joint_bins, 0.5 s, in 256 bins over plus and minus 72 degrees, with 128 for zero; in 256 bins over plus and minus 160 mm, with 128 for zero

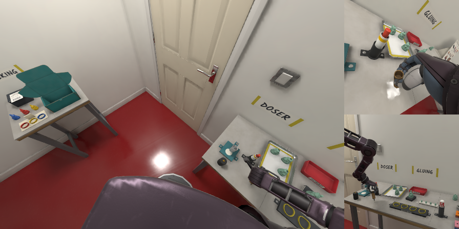R joints 26 65 -85 101 12 -71 138, 310 -390 79, -1 0 -100, 38 -92 0, 18, tips 12 23 104, 20 54 105, 5 53 105, -8 35 47, -18 35 43. Torso joints 878. Base. Camera 117 18 786, 52 17 -84, 30 -95 0

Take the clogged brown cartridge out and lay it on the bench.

129 111 130 103 129 135 123 9 128 128 128 128 128 128 128 128 128 128 128 128 128 128 128 128 128 128 128
